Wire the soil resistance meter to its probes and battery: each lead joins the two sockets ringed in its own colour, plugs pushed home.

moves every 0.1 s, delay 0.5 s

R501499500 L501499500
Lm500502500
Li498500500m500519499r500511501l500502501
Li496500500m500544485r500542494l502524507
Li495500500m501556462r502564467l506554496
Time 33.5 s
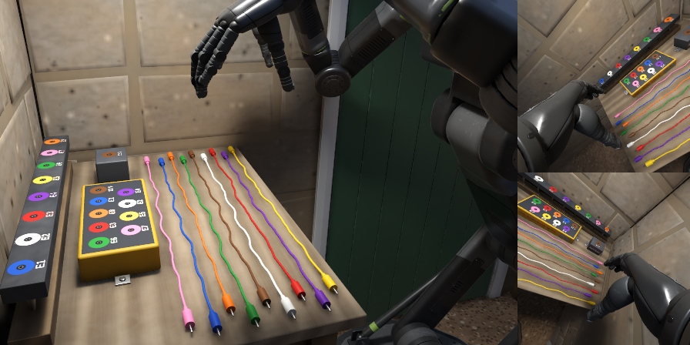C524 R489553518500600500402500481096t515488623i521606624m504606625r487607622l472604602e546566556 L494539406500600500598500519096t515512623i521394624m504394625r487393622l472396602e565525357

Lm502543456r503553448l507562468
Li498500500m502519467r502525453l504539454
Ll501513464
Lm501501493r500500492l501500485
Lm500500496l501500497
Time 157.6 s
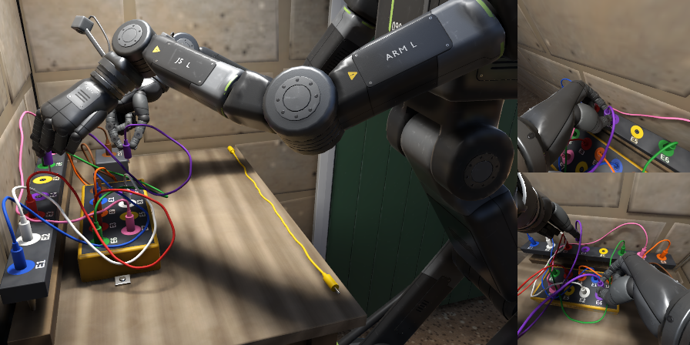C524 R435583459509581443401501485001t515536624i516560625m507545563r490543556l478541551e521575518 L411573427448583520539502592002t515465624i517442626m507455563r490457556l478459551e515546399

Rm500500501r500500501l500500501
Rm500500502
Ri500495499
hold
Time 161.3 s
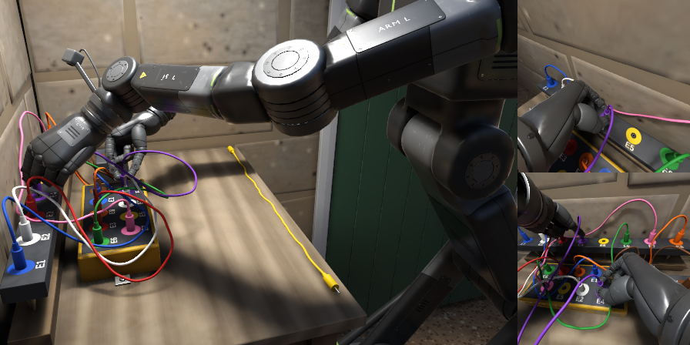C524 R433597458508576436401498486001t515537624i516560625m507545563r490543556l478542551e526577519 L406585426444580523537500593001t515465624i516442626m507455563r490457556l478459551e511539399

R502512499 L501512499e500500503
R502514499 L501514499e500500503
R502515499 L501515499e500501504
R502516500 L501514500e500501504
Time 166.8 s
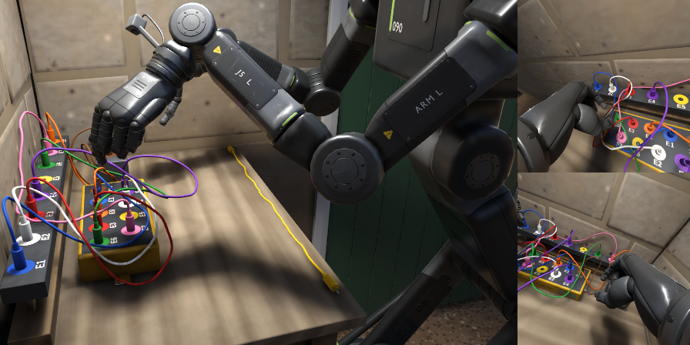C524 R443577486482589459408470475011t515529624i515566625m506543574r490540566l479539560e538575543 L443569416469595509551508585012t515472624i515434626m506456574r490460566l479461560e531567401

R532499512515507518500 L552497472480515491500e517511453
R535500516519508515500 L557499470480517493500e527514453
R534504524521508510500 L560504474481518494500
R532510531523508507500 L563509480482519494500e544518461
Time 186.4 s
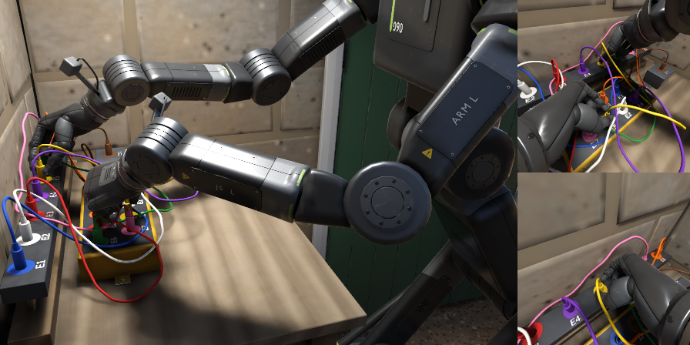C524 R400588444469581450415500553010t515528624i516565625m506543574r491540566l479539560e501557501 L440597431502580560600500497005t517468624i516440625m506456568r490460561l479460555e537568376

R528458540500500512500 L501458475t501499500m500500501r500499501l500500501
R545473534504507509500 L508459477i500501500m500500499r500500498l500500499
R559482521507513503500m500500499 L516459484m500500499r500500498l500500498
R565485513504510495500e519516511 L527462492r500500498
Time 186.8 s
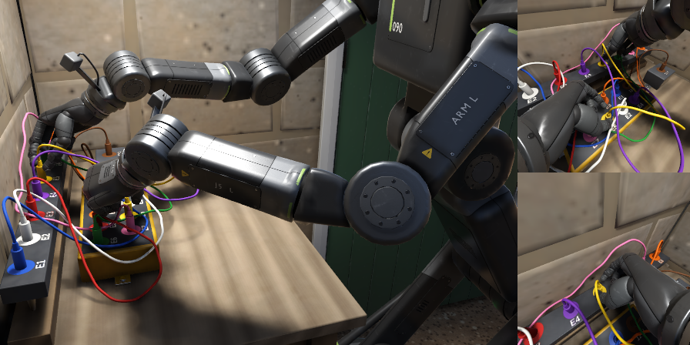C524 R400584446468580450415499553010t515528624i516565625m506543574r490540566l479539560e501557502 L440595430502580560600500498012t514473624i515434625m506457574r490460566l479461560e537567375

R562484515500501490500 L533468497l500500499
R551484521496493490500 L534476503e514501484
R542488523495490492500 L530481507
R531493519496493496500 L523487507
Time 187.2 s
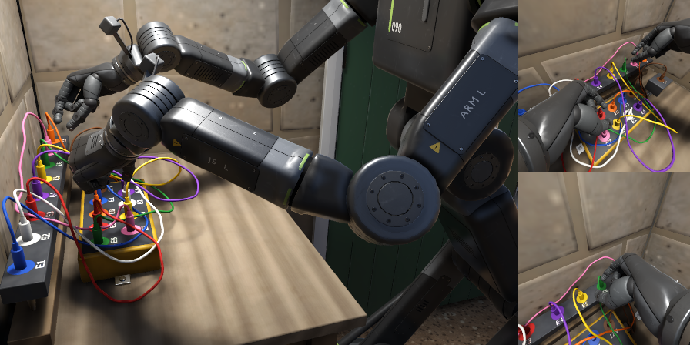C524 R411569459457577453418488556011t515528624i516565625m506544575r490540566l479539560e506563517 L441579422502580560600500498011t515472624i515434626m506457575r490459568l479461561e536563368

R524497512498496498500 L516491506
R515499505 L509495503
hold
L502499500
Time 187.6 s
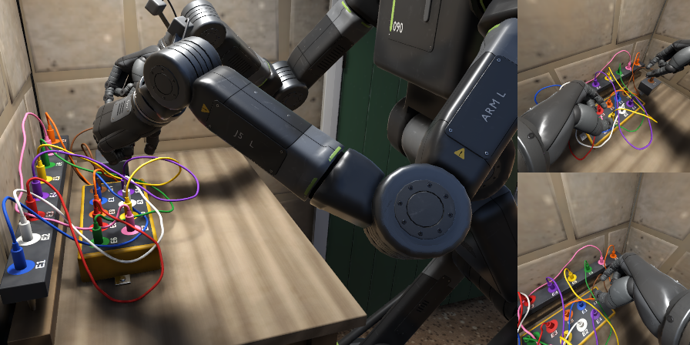C524 R433564465464581454418496557011t515528624i516565625m506544574r490540566l479539560e513568523 L452568421501580560600500498011t515472624i515435626m506457574r490459566l478461560e540563362

hold
hold
hold
hold
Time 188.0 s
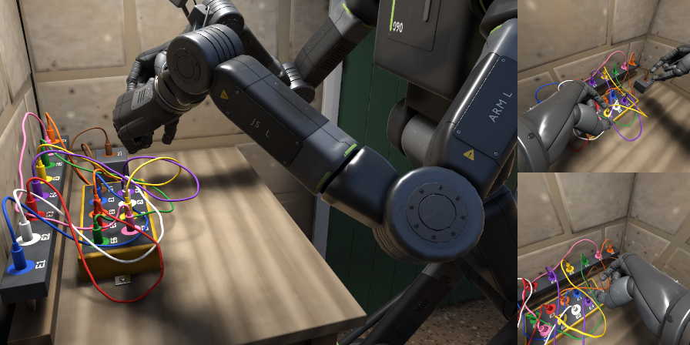C524 R441563469469581450415500553011t515528624i516565625m506544574r490540566l479539560e518570531 L457565423502580560600500498011t515472624i515435626m506457574r490459566l478461560e542563360

R503498500 L502498501
R504497501 L503498502
hold
hold
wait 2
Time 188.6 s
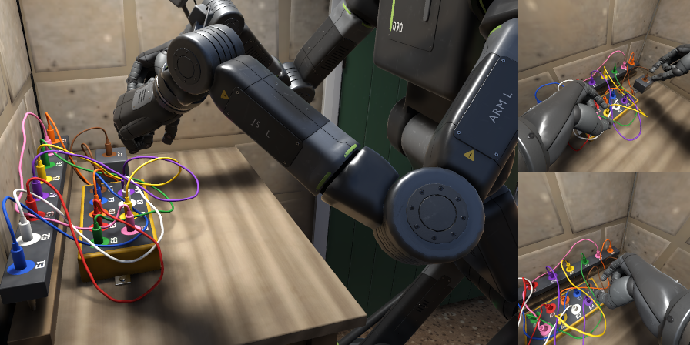C524 R441563469469581450415500553011t515528624i516565625m506544574r490540566l479539560e518570531 L458565423502580560600500497011t515472624i515435626m506457574r490459566l478461560e543563360

hold
hold
hold
hold
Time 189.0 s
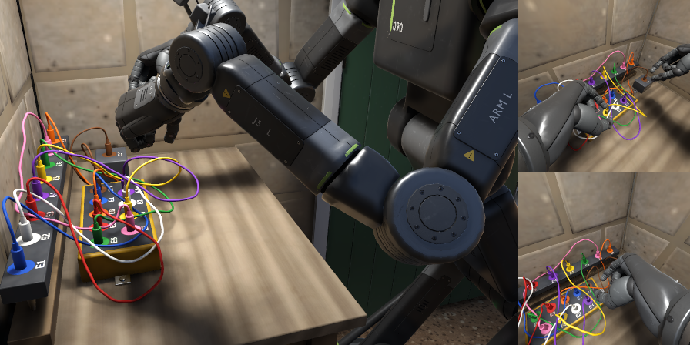C524 R442562469469581450415500553011t515528624i516565625m506544574r490540566l479539560e518570531 L458565424502580560600500497011t515472624i515435626m506457574r490459566l478461560e543563360

hold
hold
hold
hold
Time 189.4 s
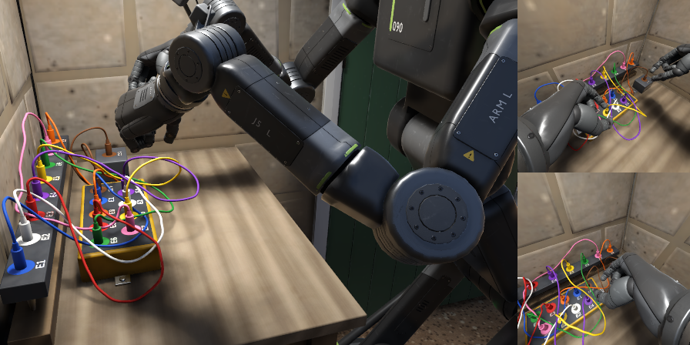C524 R442562469469581450415500553011t515528624i516565625m506544574r490540566l479539560e518570531 L458565424502580560600500497011t515472624i515435626m506457574r490459566l478461560e543563360

hold
hold
hold
hold
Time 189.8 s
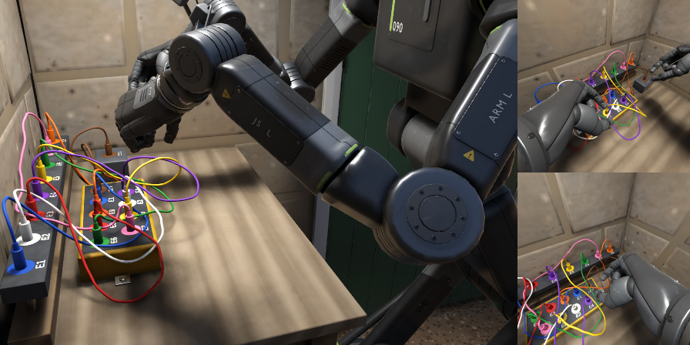C524 R442562469469581450415500553011t515528624i516565625m506544574r490540566l479539560e518570531 L458565424502580560600500497011t515472624i515435626m506457574r490459566l478461560e543563360

done
